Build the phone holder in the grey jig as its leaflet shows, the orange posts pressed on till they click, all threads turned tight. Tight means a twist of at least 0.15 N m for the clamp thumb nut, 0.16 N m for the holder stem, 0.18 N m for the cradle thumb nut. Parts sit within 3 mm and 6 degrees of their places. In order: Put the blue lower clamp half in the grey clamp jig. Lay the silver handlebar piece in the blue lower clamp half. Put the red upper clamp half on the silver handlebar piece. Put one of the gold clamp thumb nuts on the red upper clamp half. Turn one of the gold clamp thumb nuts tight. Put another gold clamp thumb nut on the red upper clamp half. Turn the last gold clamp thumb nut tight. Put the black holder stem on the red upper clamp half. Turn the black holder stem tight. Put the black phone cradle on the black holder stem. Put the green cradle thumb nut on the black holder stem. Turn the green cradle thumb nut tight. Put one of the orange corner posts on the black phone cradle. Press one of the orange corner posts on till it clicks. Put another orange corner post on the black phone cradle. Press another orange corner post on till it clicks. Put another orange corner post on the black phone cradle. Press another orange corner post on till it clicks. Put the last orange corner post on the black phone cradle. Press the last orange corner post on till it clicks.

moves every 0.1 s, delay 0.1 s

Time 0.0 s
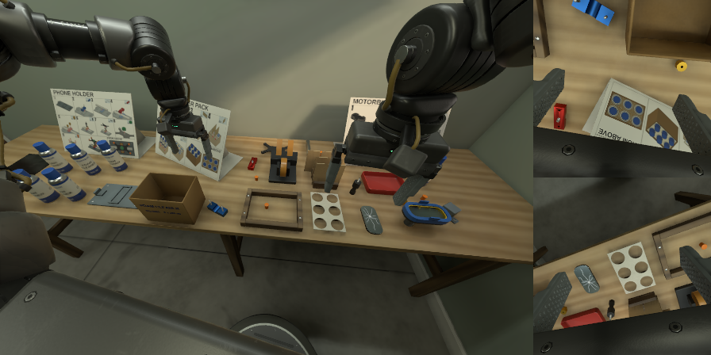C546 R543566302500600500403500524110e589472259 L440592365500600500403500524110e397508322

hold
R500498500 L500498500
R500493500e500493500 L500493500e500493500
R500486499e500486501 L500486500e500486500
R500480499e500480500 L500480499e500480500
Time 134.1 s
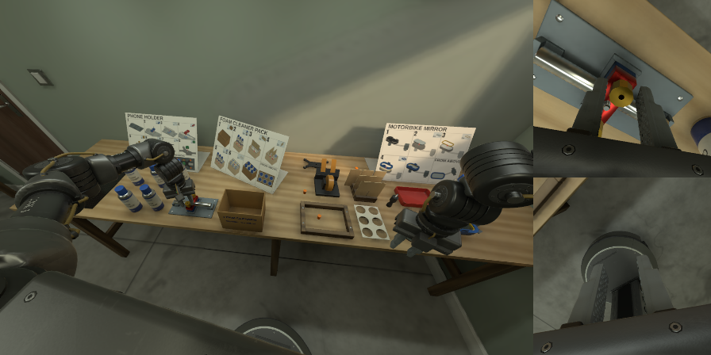C546 R593625301501600500583500444031e639531272 L411668371500600500406500466031e382578322

hold
hold
L500500500500500500469
hold
hold
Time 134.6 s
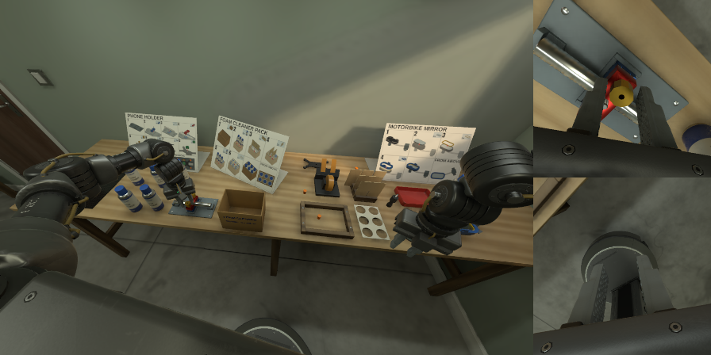C546 R593625301500600500583500444031e639531272 L411668370500600500407500464031e382579322

hold
hold
hold
L500500500500504500500
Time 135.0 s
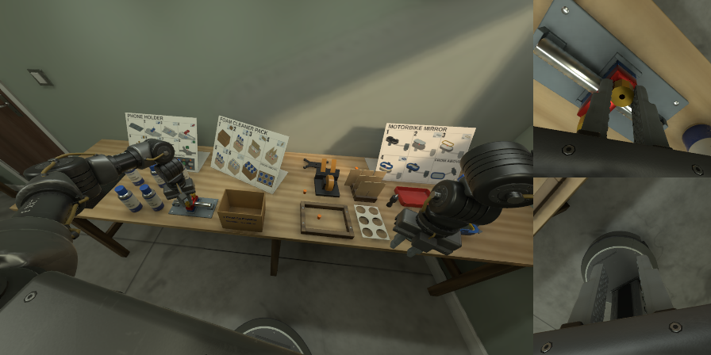C546 R593625301500600500583500444031e639531272 L411668371500600500407500464021e382579322

L500500500500524500500
L500500500500545500500
L500500500500554500500
L500500500500556500500e500491503
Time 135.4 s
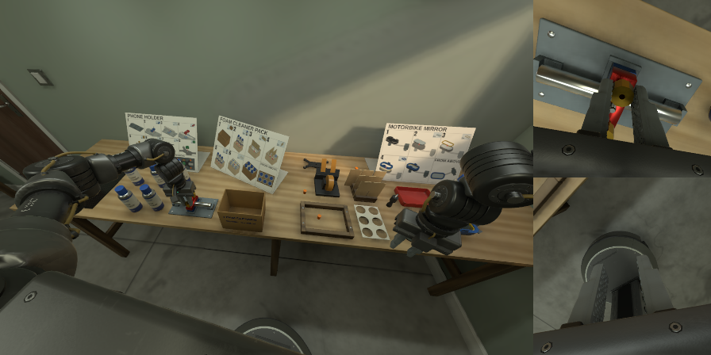C546 R593625301500600500583500444031e639531272 L411668371500600500402500518021e382577323

L500500500500556500500
L500500500500556500500
L500500500500557500500
L500500500500557500500
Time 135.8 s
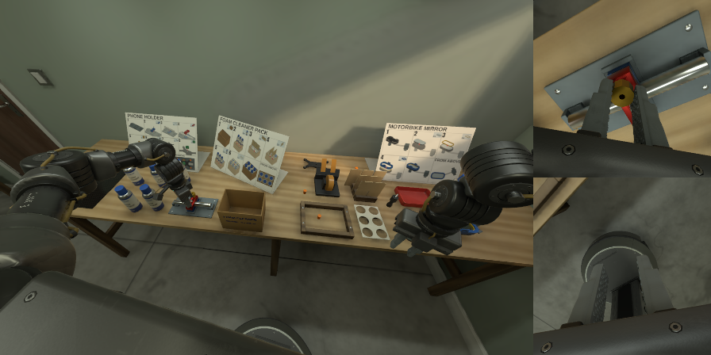C546 R593625301501600500583500444031e639531272 L411668371500600500449500586021e382574324

L500500499500556500500e501491503
L500500499500556500500
L500500499500556500500
L500500499499556500500
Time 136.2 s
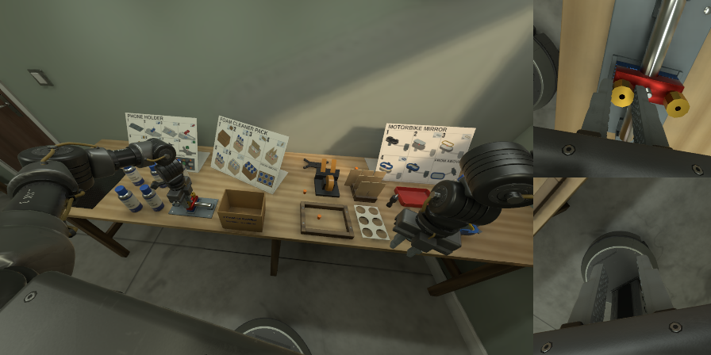C546 R593625301500600500583500444031e639531272 L411668371500600500530500595021e382571325

L500500499499556500500
L500500499500557500500e503491505
L500500499500556500500
L500500499500556500500
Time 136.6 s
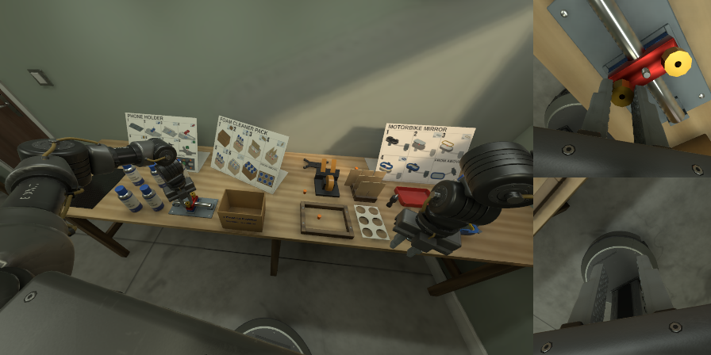C546 R593625301501600500583500444031e639531272 L411668371500600500591500541021e383567326

L500500499500557500500
L500500499500556500500
L500500499500556500500
L500500499500557500500e505490506
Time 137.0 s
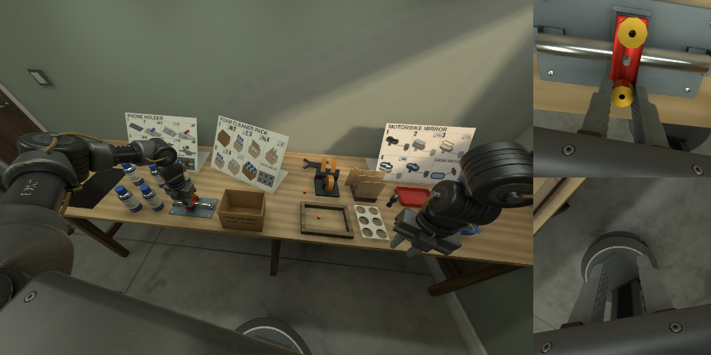C546 R593625301501600500583500444031e639531272 L411668371500600500591500460021e384564327

L500500499500557500500
L500500499500556500500
L500500499499557500500
L499500499499556500500e503496502
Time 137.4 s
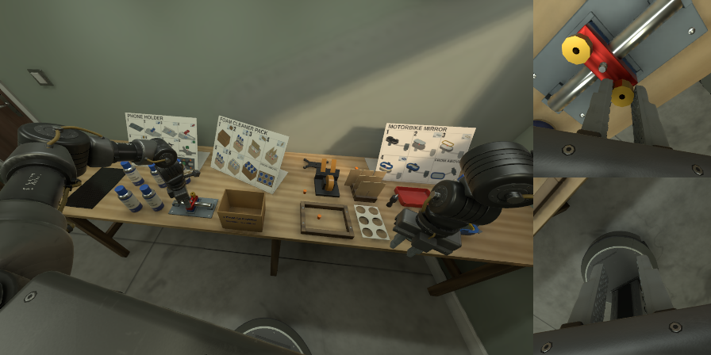C546 R593625301501600500583500444031e639531272 L411668371500600500530500405021e386560329

L499500499500556500500
L499500499500553500500
L500500500500533500500
L500500500499511500500
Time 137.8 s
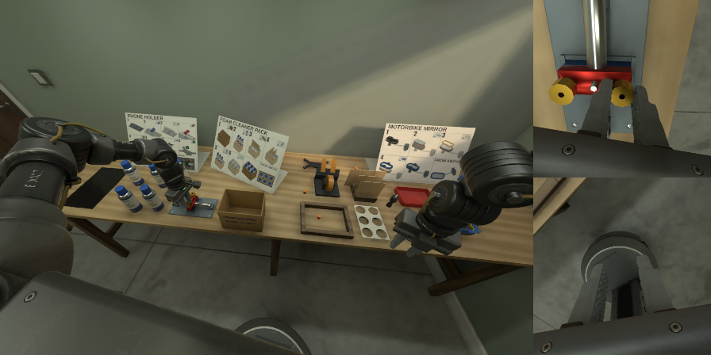C546 R593625301500600500583500444031e639531272 L411668371500600500461500408021e387558330

hold
L499500499500500500500
hold
hold
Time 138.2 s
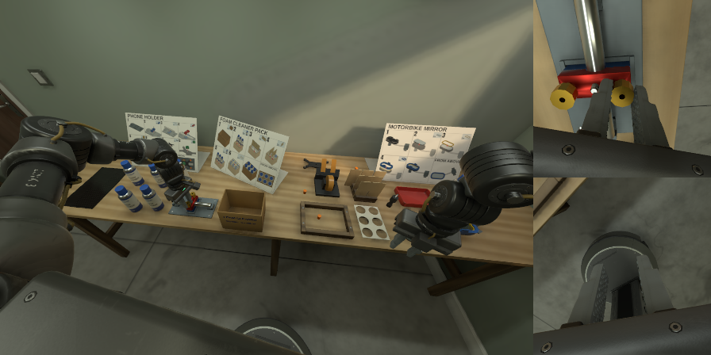C546 R593625301500600500583500444031e639531272 L411668370500600500460500408021e387558330

L500500500500500500510
hold
hold
L500500500
L500500500500496500500
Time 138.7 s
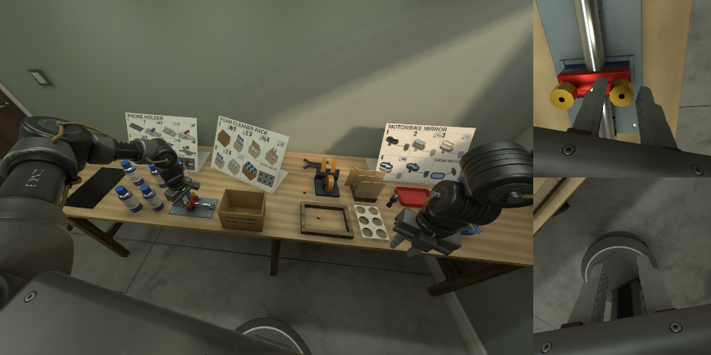C546 R593625301501600500583500444031e639531272 L411668371500600500460500408031e387558330

L500500500500476500500
L500499500500455500500
L500499500500445500500
L500500500500444500500
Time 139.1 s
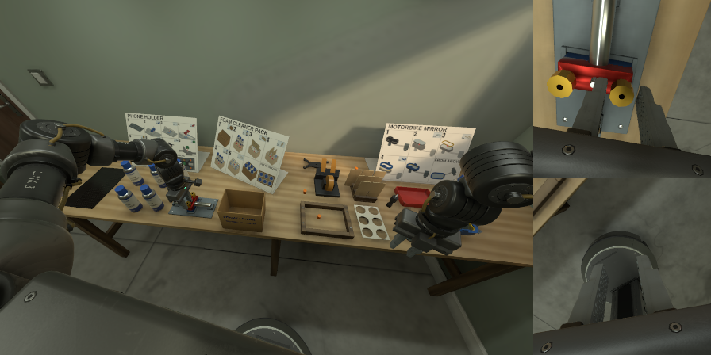C546 R593625301500600500583500444031e639531272 L411668371500600500504500400031e385561329

L500500500500444500500
L500500500500443500500
L500500500500444500500
L500500500500444500500
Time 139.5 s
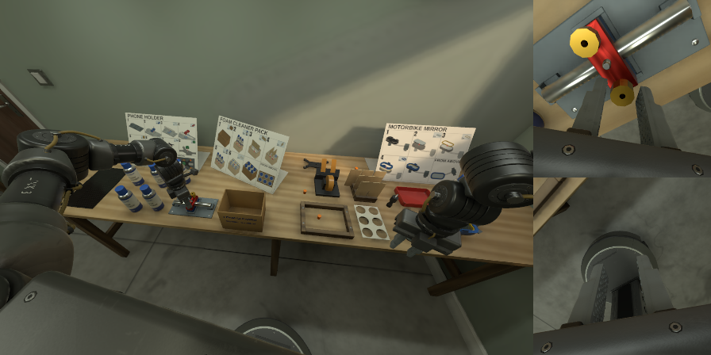C546 R593625301500600500583500444031e639531272 L411668371500600500577500436031e383565327

L500499499500444501500e500505500
L500500499499443500500
L501499501500443500500
L499500500500443500500
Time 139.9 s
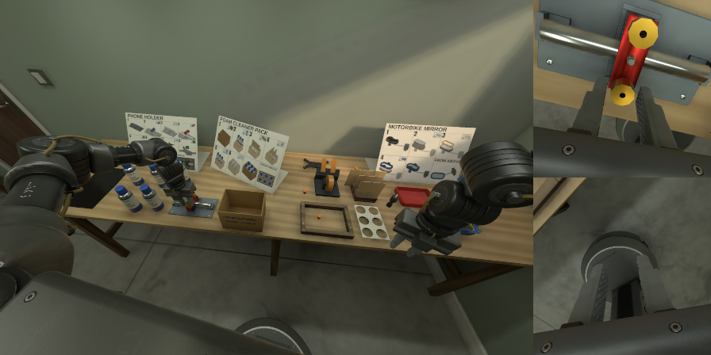C546 R593625301500600500583500444031e639531272 L411668370500600500599500515031e383568326

L500500500500443500500
L500500499500444500500
L500500500500444500500
L500500500500444500500e500505499
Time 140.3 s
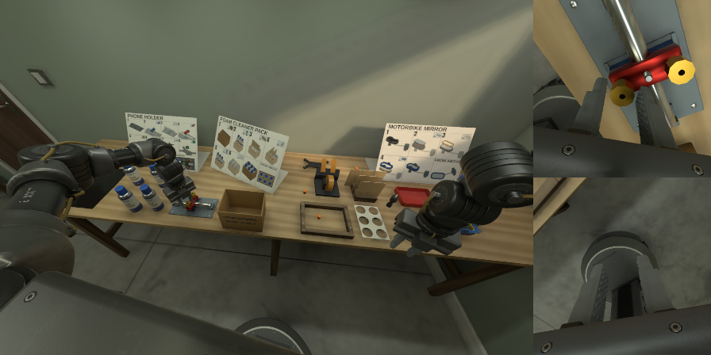C546 R593625301501600500583500444031e639531272 L411668370500600500554500584031e382572324

L500500500499444500500
L501500500500443500500
L500501499500443501500
L500500500500443500500
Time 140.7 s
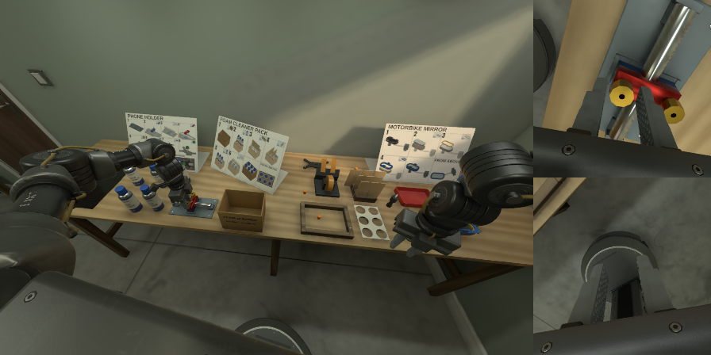C546 R593625301500600500583500444031e639531272 L411668370500600500473500596031e382575323

L500499500500443500500
L500500499500444500500e500505499
L501500500500444500500
L500500500500444500500e500500500
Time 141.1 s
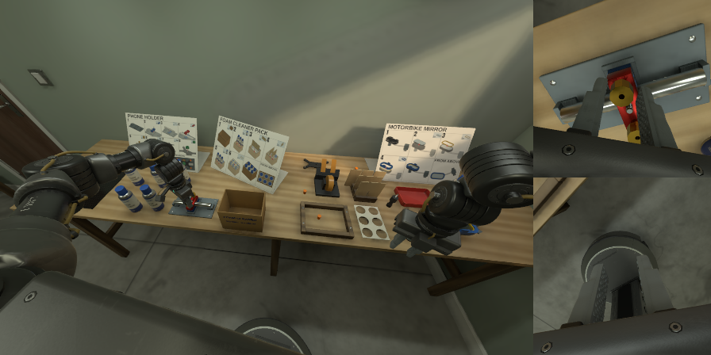C546 R593625301501600500583500444031e639531272 L411668370500600500410500544031e382578323

L500500500500443500500
L500499500500448500500
L500500499500466500500e500501500
hold
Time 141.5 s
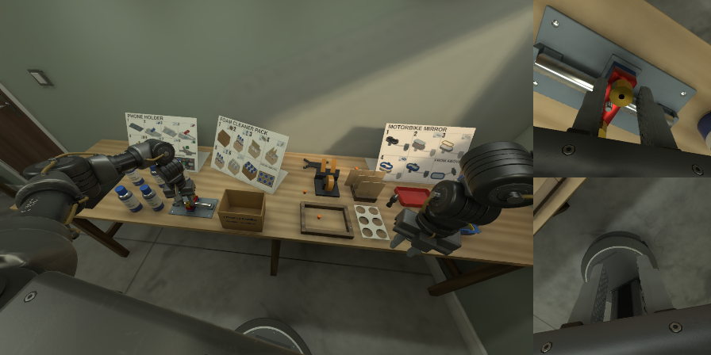C546 R593625301501600500583500444031e639531272 L411668370500600500405500468031e382578322

hold
hold
L500500500500500500469
hold
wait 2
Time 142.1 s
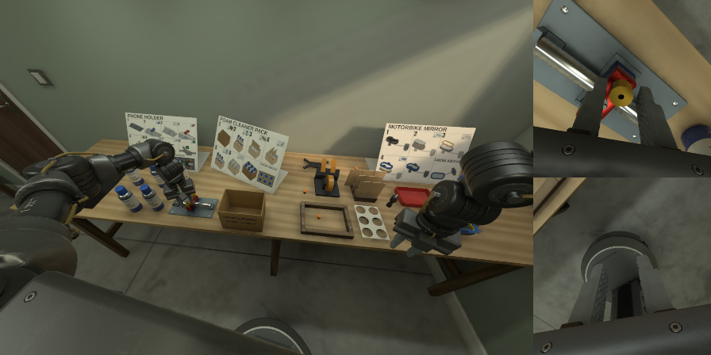C546 R593625301501600500583500444031e639531272 L411668370500600500407500463031e382578323

hold
hold
hold
hold
L500500500500513500500
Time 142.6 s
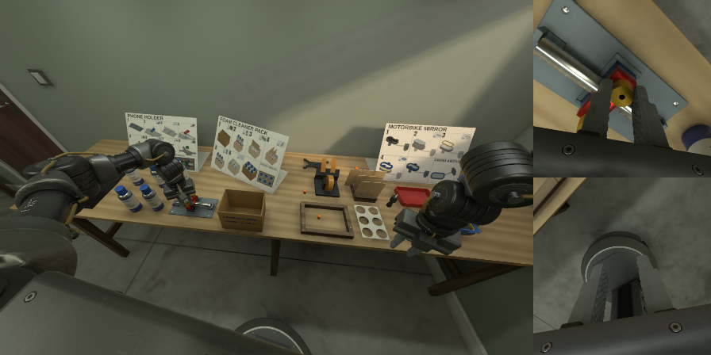C546 R593625301500600500583500444031e639531272 L411668370500600500407500463021e382578323

L500500500500537500500
L500500500500553499500
L500500500499558499500
L500500500499559500500
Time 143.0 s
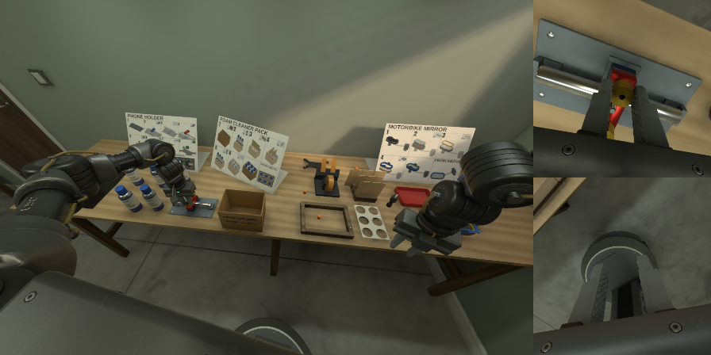C546 R593625301501600500583500444031e639531272 L411668371500600500402500520021e382576323

L500500500500558500500e501491503
L500500500500559500500
L500500500500558500500
L500500500500558500500
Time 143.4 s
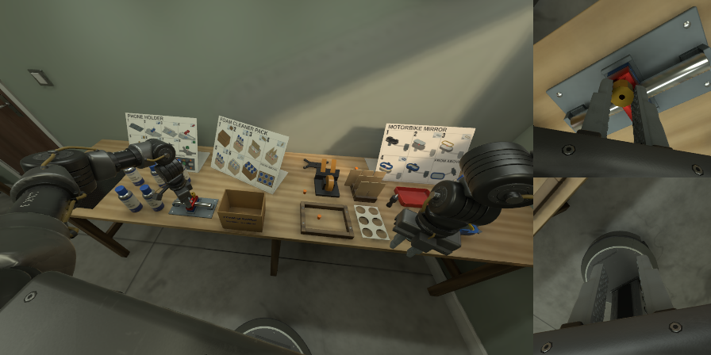C546 R593625301500600500583500444031e639531272 L411668371500600500453500588021e382573324

L500500500500559500500
L500500499500559500500e502490505
L500500499500559500500
L500500499500558500500
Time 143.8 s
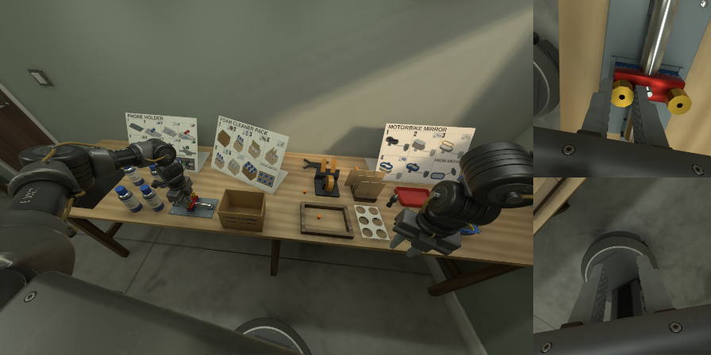C546 R593625301501600500583500444031e639531272 L411668371500600500538500593021e382569325

L500500499499559500500
L500500499499558500500
L500500499500559500500
L500500499500559500500e504490505
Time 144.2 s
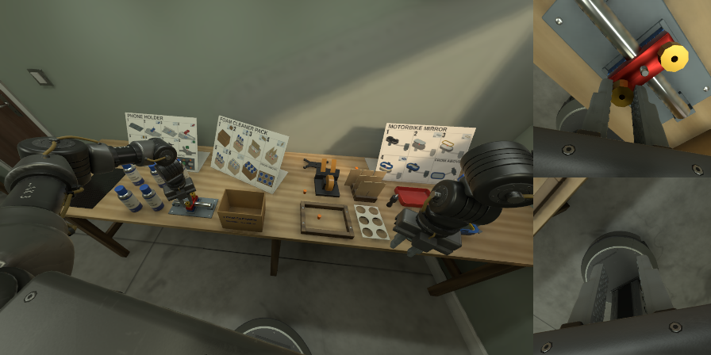C546 R593625301501600500583500444031e639531272 L411668371500600500595500531021e383566326

L500500499500559500500
L500500499500558500500
L500500499500558500500
L499500499500559500500
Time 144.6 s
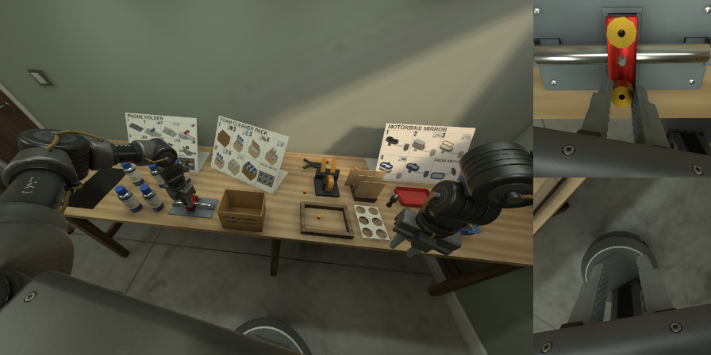C546 R593625301500600500583500444031e639531272 L411668371500600500584500446021e385562328

L499500499500559500500
L499500499500546500500
L499500499500522500500e500501501
hold
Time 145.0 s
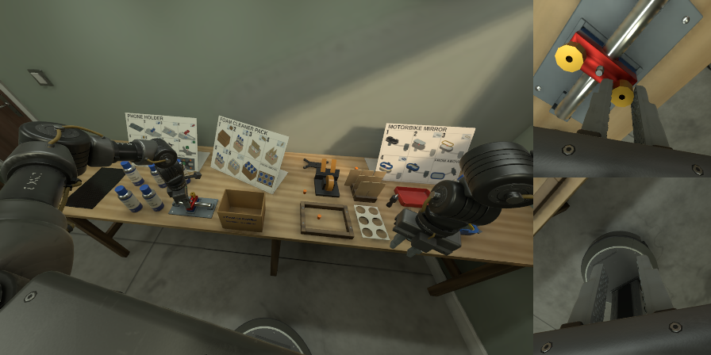C546 R593625301500600500583500444031e639531272 L411668371500600500526500403021e385561329

hold
hold
L499500499500499500510
hold
hold
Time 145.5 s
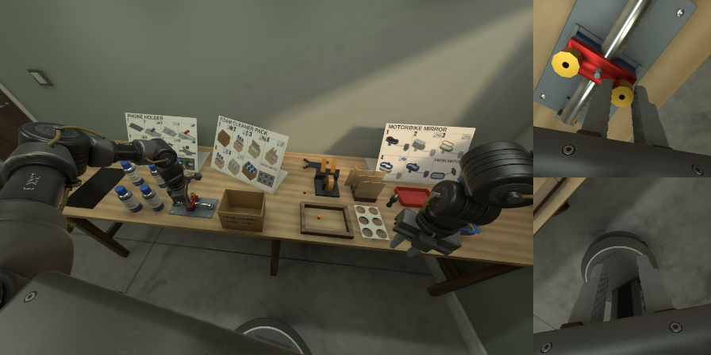C546 R593625301500600500583500444031e639531272 L411668370500600500524500403021e385561328

hold
hold
hold
L501500501500488500500
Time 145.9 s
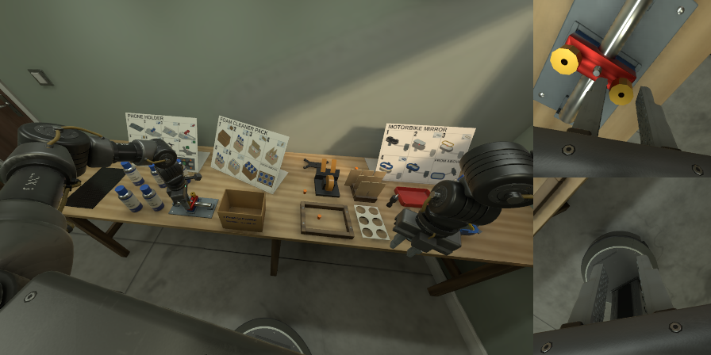C546 R593625301501600500583500444031e639531272 L411668370500600500525500403031e385561329

L501499501500467500500
L500499500499453500500
L499500499500449500500
L500500500500448501500
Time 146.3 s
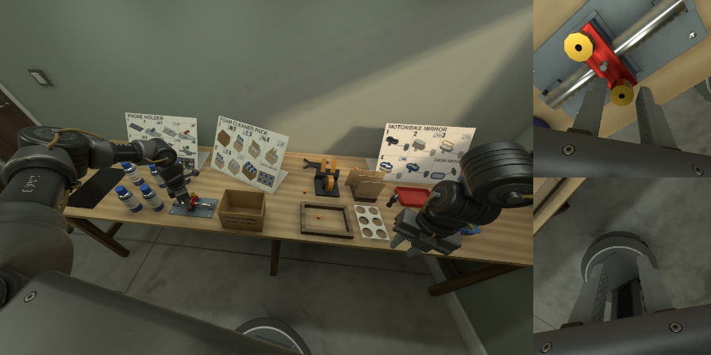C546 R593625301500600500583500444031e639531272 L411668371501600500569500428031e384564327

L500500500500448500500
L500500500500448500500
L500500500500447500500
L500500500500460500500
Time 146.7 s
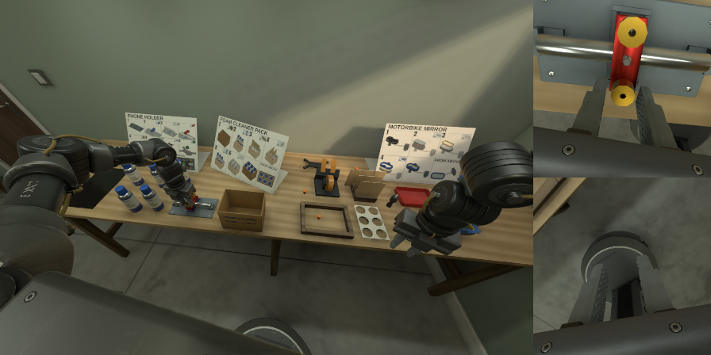C546 R593625301500600500583500444031e639531272 L411668370500600500600500498031e383568326

L500500500500481500500
hold
hold
L500500499
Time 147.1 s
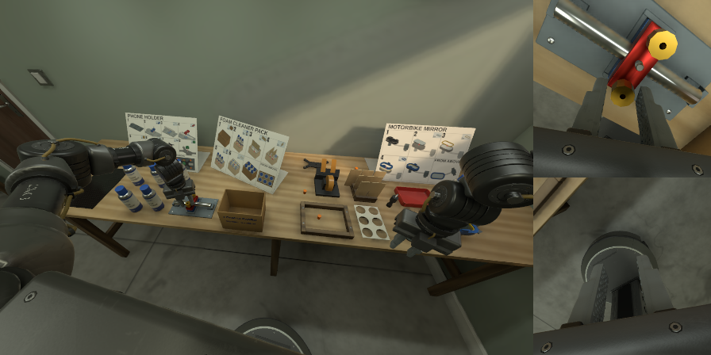C546 R593625301500600500583500444031e639531272 L411668371500600500597500525031e383569326

L500500499500500500469
hold
L500500500
hold
hold
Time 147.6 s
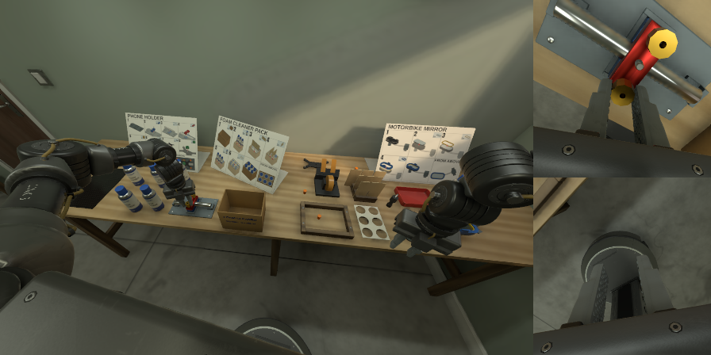C546 R593625301501600500583500444031e639531272 L411668370500600500597500525021e383569326

hold
L500500500500512500500e502495503
L500500500500533500500
L500500500500543500500
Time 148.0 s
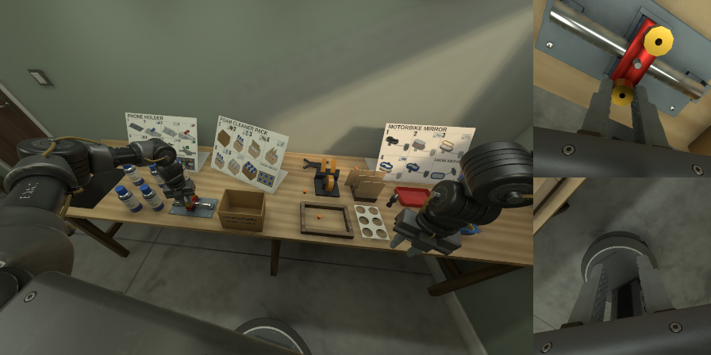C546 R593625301501600500583500444031e639531272 L411668371500600500600500494021e383567326

L500500500500539500500
L500500500500533500500
L500500500500531500500
L500500500499530500500
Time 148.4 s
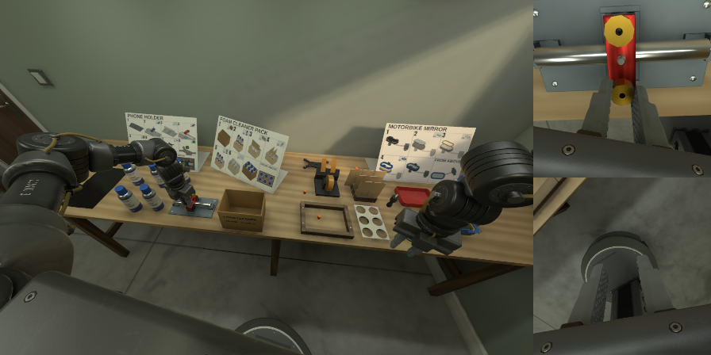C546 R593625301501600500583500444031e639531272 L411668371500600501587500451021e384565327

L500500500499530500500
L500500500500530500500
L500500500500531500500
L500500500500524500500e502493501
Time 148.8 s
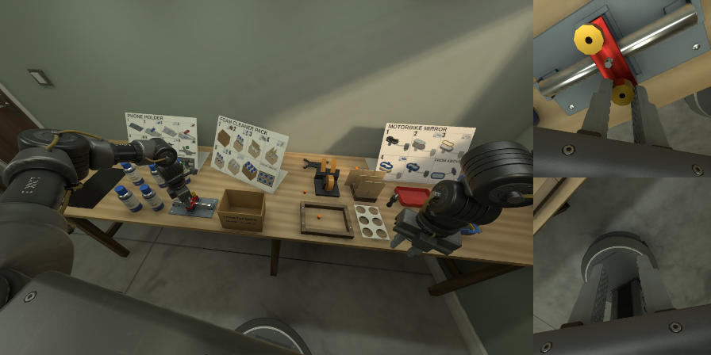C546 R593625301500600500583500444031e639531272 L411668371500600500558500418021e384563328

L500500500500512500500
hold
hold
hold
L500500500500501500510
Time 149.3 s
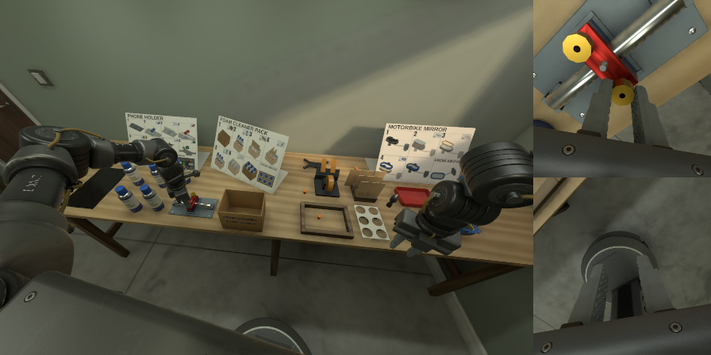C546 R593625301500600500583500444031e639531272 L411668371500600500549500413021e385562328

hold
hold
hold
L500495499500497500500
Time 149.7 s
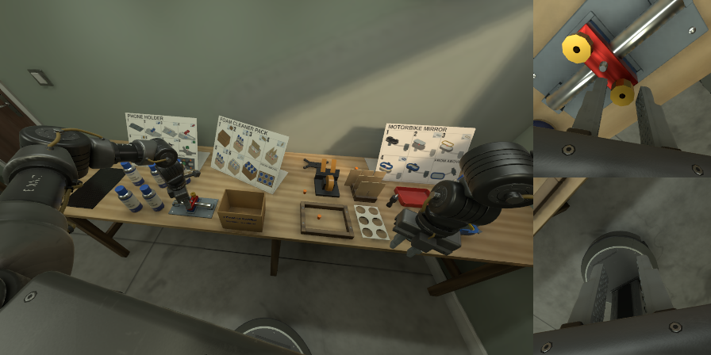C546 R593625301501600500583500444031e639531272 L411668371500600500549500413031e385562328

L500486499500491500500
L500477500500480500500
L500470500500467500500
L500465500500456500512
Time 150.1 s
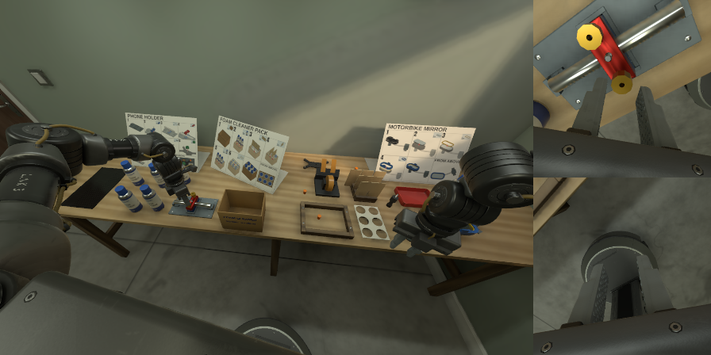C546 R593625301501600500583500444031e639531272 L411659371500600500572500431031e382559326

L500461500500447500500
L500459500499443500500e494483494
L500459500499441500500e496474497
L500460500499444500500e498469497
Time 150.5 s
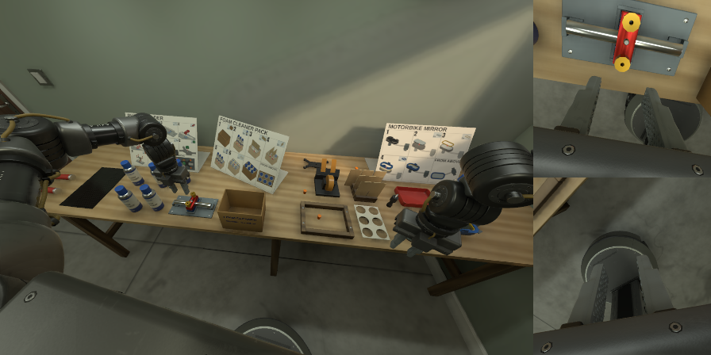C546 R593625301501600500583500444031e639531272 L411641371500600500600500506043e379551324

L500462499500450500500e500469497
L500468499499461501500e502474498
L500475500499474500500e503480499
L500483500500486500500
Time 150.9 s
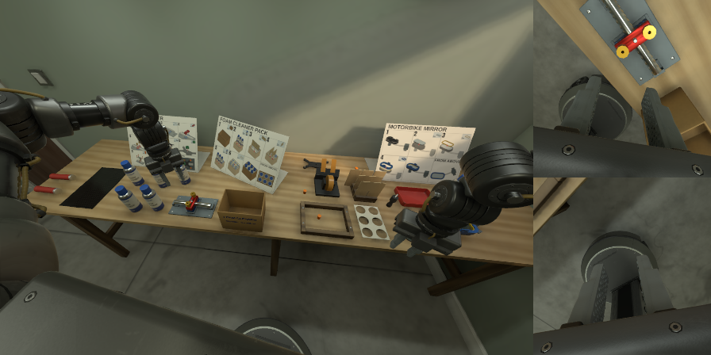C546 R593625301500600500583500444031e639531272 L411627371500600500579500561043e379539323

L500493500500494500500
hold
L500500500
hold
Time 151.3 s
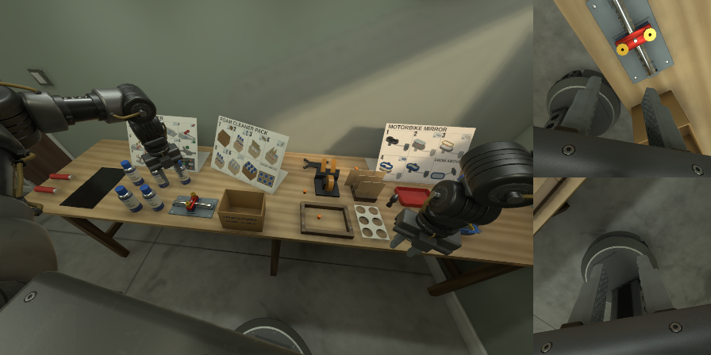C546 R593625301501600500583500444031e639531272 L411626370500600500576500565043e379538322

B500500498
B502500492
B504500484
B506500476
R502501500 L502500501 B509500467
